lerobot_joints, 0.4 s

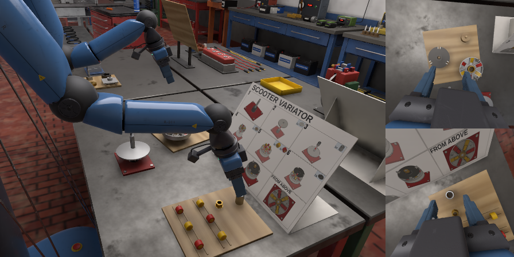R joints 3 22 63 0 -65 0, 641 -246 83, 34 -1 -94, -6 -100 -1, 60. L joints 6 6 112 1 -98 -2, 531 257 230, 34 2 -94, 7 -100 1, 63. Torso joints 815. Base. Camera 355 -810 599, 23 84 -49, 97 -24 4
{"right_j1.pos": 3.3, "right_j2.pos": 22.2, "right_j3.pos": 62.9, "right_j4.pos": 0.5, "right_j5.pos": -64.8, "right_j6.pos": -0.2, "right_grip.pos": 64, "left_j1.pos": 5.8, "left_j2.pos": 6.4, "left_j3.pos": 111.6, "left_j4.pos": 1.0, "left_j5.pos": -97.9, "left_j6.pos": -1.6, "left_grip.pos": 67, "t1.pos": 815.5, "forward.pos": 0.0, "left.pos": 0.0, "turn_left.pos": 0.0}

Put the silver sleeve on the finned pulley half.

{"right_j1.pos": 3.2, "right_j2.pos": 22.2, "right_j3.pos": 61.7, "right_j4.pos": 0.4, "right_j5.pos": -63.5, "right_j6.pos": 0.0, "right_grip.pos": 64, "left_j1.pos": 5.7, "left_j2.pos": 7.1, "left_j3.pos": 111.4, "left_j4.pos": 0.1, "left_j5.pos": -98.0, "left_j6.pos": 0.4, "left_grip.pos": 63, "t1.pos": 815.5, "forward.pos": 0.1, "left.pos": 0.1, "turn_left.pos": 0.0}
